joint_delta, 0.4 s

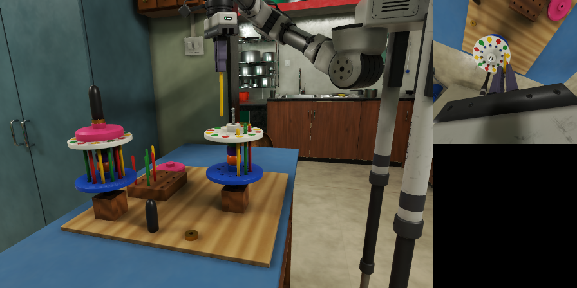R joints 42 115 -65 117 -57 99 45, 573 156 1184, 1 0 -100, 61 -79 1, 7. Torso joints 687. Base. Camera 351 862 1172, 31 -92 -25, -95 -31 -4

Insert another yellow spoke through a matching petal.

R512491497551503473535493
